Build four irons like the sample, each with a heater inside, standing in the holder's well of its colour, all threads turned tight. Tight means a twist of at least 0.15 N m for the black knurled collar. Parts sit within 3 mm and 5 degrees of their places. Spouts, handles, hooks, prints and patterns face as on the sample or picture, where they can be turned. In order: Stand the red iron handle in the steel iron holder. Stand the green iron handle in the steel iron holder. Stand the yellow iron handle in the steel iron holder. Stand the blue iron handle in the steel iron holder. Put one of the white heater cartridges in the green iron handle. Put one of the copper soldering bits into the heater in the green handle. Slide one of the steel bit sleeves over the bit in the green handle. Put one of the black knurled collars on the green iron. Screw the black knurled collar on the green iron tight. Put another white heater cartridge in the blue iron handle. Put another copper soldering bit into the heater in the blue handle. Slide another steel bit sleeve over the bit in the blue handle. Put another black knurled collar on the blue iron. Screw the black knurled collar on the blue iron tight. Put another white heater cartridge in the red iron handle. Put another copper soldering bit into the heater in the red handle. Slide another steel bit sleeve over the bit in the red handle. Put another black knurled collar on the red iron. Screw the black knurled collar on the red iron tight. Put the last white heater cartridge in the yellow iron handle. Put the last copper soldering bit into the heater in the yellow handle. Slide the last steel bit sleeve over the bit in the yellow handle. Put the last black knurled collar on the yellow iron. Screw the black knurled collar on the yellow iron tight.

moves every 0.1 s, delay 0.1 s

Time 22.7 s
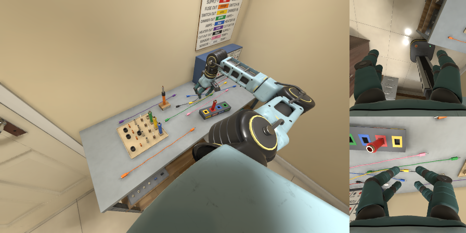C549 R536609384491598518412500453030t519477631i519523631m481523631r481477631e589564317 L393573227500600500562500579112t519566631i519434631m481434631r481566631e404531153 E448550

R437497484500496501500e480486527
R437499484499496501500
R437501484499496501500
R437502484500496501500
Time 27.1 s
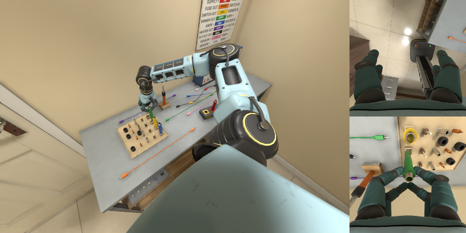C549 R466618368488598516420500440014t519487630i519517631m481506627r481494627e547545344 L394573227501600500562500579112t519566631i519434631m481434631r481566631e405531152 E448550

R549473513500503499500
R556475515500503499500
R560479515500503500500
R561481515500503500500
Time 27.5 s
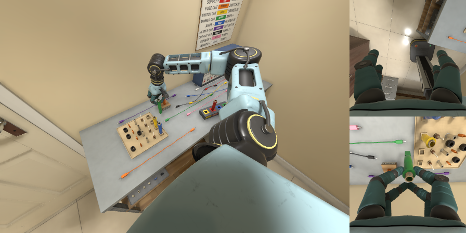C549 R483608373488598516418500442014t519487630i519517631m481506627r481494627e564549338 L394573227501600500562500579112t519566631i519434631m481434631r481566631e404531152 E448550

R561483515500504499500
R562484516
R562486517500504499500
R563487516e525520477
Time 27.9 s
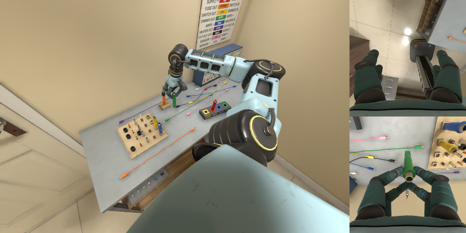C549 R505602379488598517416499445014t519487630i519517631m481506627r481494627e578556330 L394573227501600500562500579112t519566631i519434631m481434631r481566631e404531152 E448550

R563488516500504499500e522521477
R564489516
R564492516500504499500
R564492516500504499500
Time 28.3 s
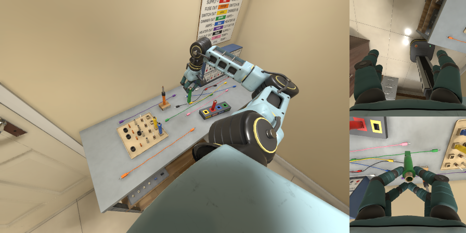C549 R527598385489598517414499449014t519487630i519517631m481506627r481494627e586563321 L393573227501600500562500579112t519566631i519434631m481434631r481566631e404531152 E448550

R564494516500504499500
R564495516500503499500e508507488
R564497516500503499500e506505491
R564498516501503499500e504503494
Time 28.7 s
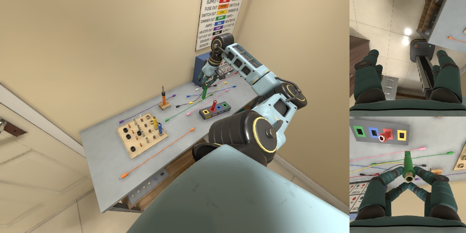C549 R550596391489598517412498452014t519487630i519517631m481506627r481494627e589566316 L393573227501600500562500579112t519566631i519434631m481434631r481566631e404531152 E448550

R564501517501504498500e503499496
R563504516501504498500e501498499
R561510515500504499500e499498502
R557515514500503499500
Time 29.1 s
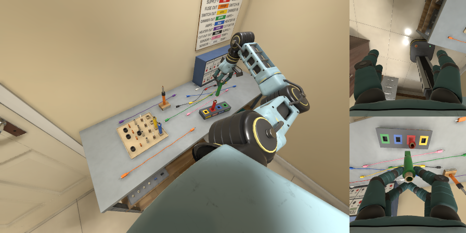C549 R572597397490598517410499456014t519487630i519517631m481506627r481494627e589565316 L393573227500600500562500579112t519566631i519434631m481434631r481566631e404531152 E448550

R548523512501503499500
R536529509
R522533504
R511534501
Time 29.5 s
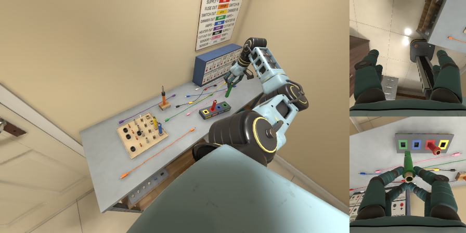C549 R588606402490598518409499458014t519487630i519517631m481506627r481494627e589565317 L393573227500600500562500579112t519566631i519434631m481434631r481566631e404531152 E448550

R504531499e500508498
R502526499e499509498
R501518499
R501511499
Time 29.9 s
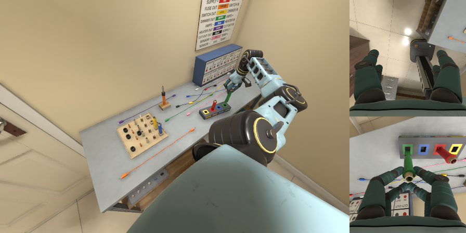C549 R590617402491598518409500458014t519487630i519517631m481506627r481494627e589568316 L393573227500600500562500579112t519566631i519434631m481434631r481566631e404531152 E448550

hold
hold
R500499498
hold
hold
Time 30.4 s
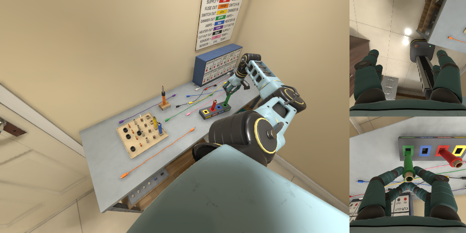C549 R590619402491598518409500459014t519487630i519517631m481506627r481494627e589568316 L393573227500600500562500579112t519566631i519434631m481434631r481566631e404531152 E448550

hold
hold
R500498498
hold
hold
R500499498
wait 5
R501501498499501501500
R502504498
R502506498499501501500
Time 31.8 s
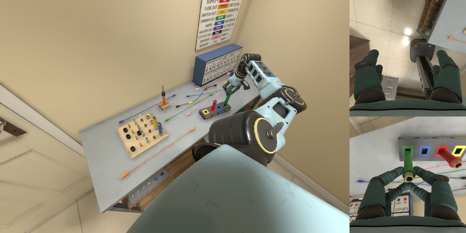C549 R590620402491598518409499459014t519487630i519517631m481506627r481494627e589568316 L393573227500600500562500579112t519566631i519434631m481434631r481566631e404531153 E448550

R501506498
R500505498
R500504498
hold
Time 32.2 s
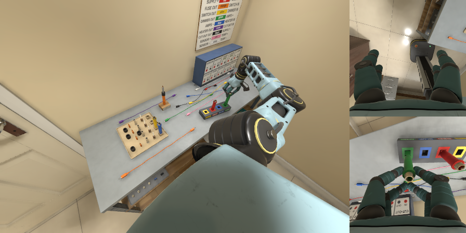C549 R590622402491598517409498460014t519487630i519517631m481506627r481494627e588568316 L393573227500600500562500579112t519566631i519434631m481434631r481566631e404531152 E448550

R500501499
hold
R500500499
hold
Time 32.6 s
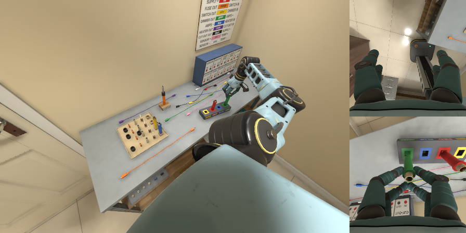C549 R590623402491598517409498460014t519487630i519517631m481506627r481494627e588568316 L393573227500600500562500579112t519566631i519434631m481434631r481566631e404531152 E448550

hold
hold
R500502498
R500505498
R500509498
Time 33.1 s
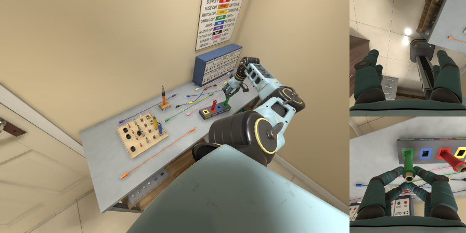C549 R590624402491598517409498460014t519487630i519517631m481506627r481494627e588568316 L393573227500600500562500579112t519566631i519434631m481434631r481566631e404531153 E448550

R501510498t500510496i500482493m500492496r500508496
R501510499t500503499i500494498m500497499r500503499
R500508499t500499500i500501500m500501500r500499500
R500505499t500497500i500503500m500503500r500497500
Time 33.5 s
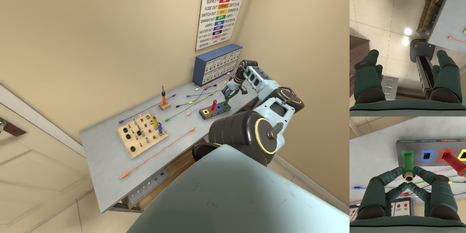C549 R590628402490598517408498460016t519486630i519518631m481507627r481493627e588569316 L393573227500600500562500579112t519566631i519434631m481434631r481566631e404531152 E448550

R500501498500500500500t500495500i500505500m500505500r500495500
Rt500493500i500506500m500510502r500490502
Ri500503500m500511503r500489503
Ri500501500m500510503r500490503
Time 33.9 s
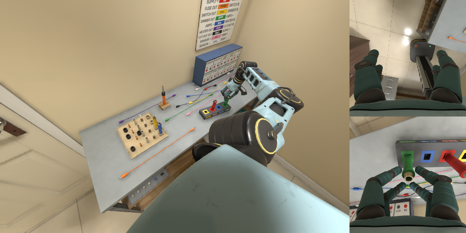C549 R590629402490598517408498460029t519479630i519524631m481515629r481485629e588569316 L393573227500600500562500579112t519566631i519434631m481434631r481566631e404531153 E448550

Rt500499501i500499500m500507502r500493502
R500495499
R500490499t500499500m500503500r500497500
R500482499t500499500m500502500r500498500
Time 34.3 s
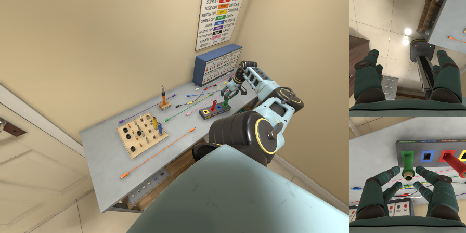C549 R590628402490598517408498460029t519478631i519523631m481522631r481478631e588569316 L393573227500600500562500579112t519566631i519434631m481434631r481566631e404531152 E448550

R498475498e502497499
R491471495e503499496
R481472491500499500500e505501493
R468476486500498500500e506503490
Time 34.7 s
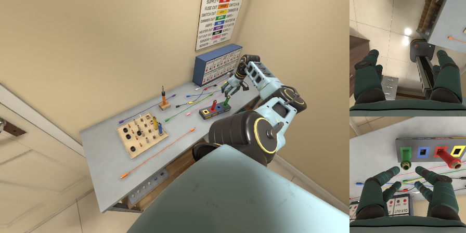C549 R587619401490598517409498459030t519477631i519523631m481523631r481477631e589568315 L393573227500600500562500579112t519566631i519434631m481434631r481566631e404531152 E448550

R456479482500497500500e506505489
R447483479500497500500e505505490
R443486477500497500500e504504492
R441490475500496501500e502503496
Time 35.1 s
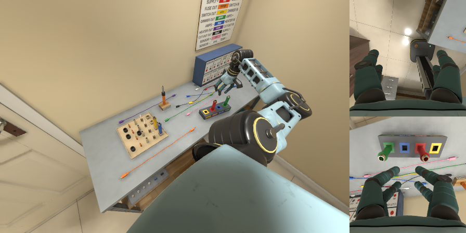C549 R569612394491598517410499456030t519477631i519523631m481523631r481477631e592570311 L393573227500600500562500579112t519566631i519434631m481434631r481566631e404531153 E448550

R441492475499496501500e500500500
R440494475499496501500e498498504
R440496476499497501500e496498507
R440497476500496501500e494497511
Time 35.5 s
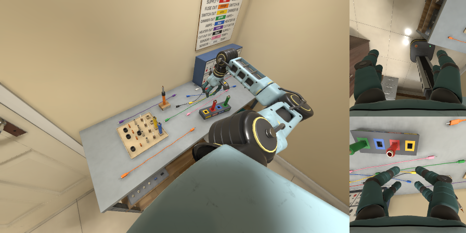C549 R548610386491598517412500453030t519477631i519523631m481523631r481477631e591569312 L393573227500600500562500579112t519566631i519434631m481434631r481566631e404531153 E448550

R440498476500496501500e492495514
R440499476500496501500e490491518
R439500476499496501500e487488522
R439502475499496501500e484485525
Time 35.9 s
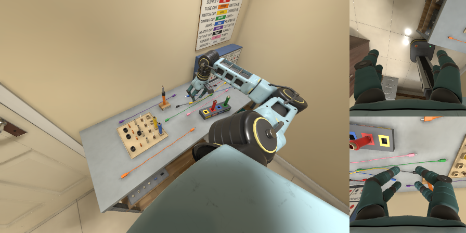C549 R526609378490598517414500449030t519477631i519523631m481523631r481477631e588567318 L393573227500600500562500579112t519566631i519434631m481434631r481566631e404531153 E448550

R440503476e481482527
R440504476500497501500e476480529
R440505476500496501500e472474531
R440506476500496501500
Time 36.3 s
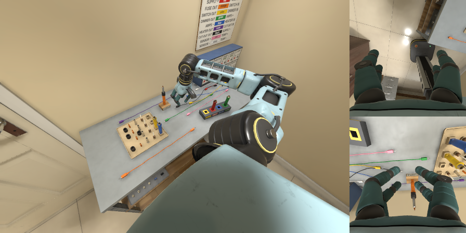C549 R505611369490598517416500445030t519477631i519523631m481523631r481477631e580559328 L393573227500600500562500579112t519566631i519434631m481434631r481566631e404531152 E448550

R441509475500496501500
R442511476500496501500
R445513477
R450515480499497501500
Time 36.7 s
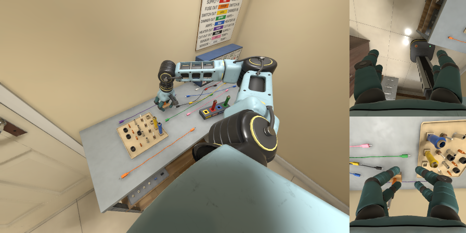C549 R484615361489598516419501442030t519477631i519523631m481523631r481477631e564549338 L394573227500600500562500579112t519566631i519434631m481434631r481566631e404531152 E448550

R458518483
R470522487500498501500
R481525491e476504507
R491526495500499501500
